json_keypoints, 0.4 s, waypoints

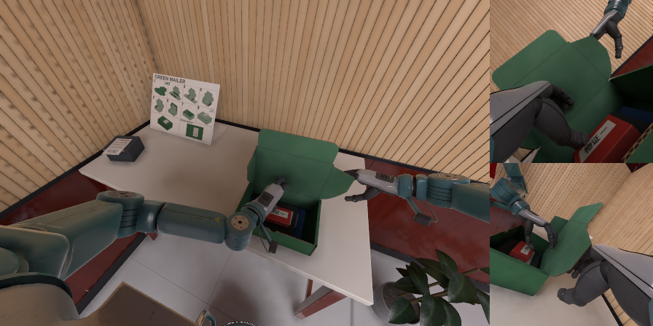R 580 -134 904, 2 46 -89, 30 84 45, 34, tips 15 23 124, 21 71 125, 4 71 125. L 517 53 864, 63 -16 -76, -74 18 -65, 62, tips 16 -11 124, 21 -88 125, 4 -88 125. Base. Head 22 44. Camera 144 30 1364, 67 27 -69, 37 -93 0
{"right": {"points": [577.7, -190.0, 1010.4, 572.4, -157.0, 892.1, 588.3, -111.8, 916.1], "thumb": [15.3, 22.6, 124.0], "index": [21.3, 71.0, 125.0], "middle": [4.3, 71.3, 124.9]}, "left": {"points": [442.1, 72.0, 955.7, 486.9, 60.4, 837.6, 547.8, 45.5, 890.9], "thumb": [15.8, -10.8, 124.0], "index": [21.4, -88.2, 125.2], "middle": [4.3, -88.0, 125.0]}, "base": [0.0, 0.0, 0.000], "head": [0.377, 0.766]}

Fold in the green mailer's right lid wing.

{"right": {"points": [579.7, -189.3, 1009.4, 574.2, -156.4, 891.0, 590.2, -110.9, 915.2], "thumb": [15.3, 22.3, 124.1], "index": [21.2, 71.1, 124.9], "middle": [4.3, 71.4, 124.9]}, "left": {"points": [442.8, 71.8, 947.3, 479.9, 63.0, 822.4, 556.3, 44.0, 889.1], "thumb": [13.6, 9.7, 122.1], "index": [21.4, -88.4, 125.2], "middle": [4.3, -88.5, 125.0]}, "base": [0.0, 0.1, 0.000], "head": [0.375, 0.766]}
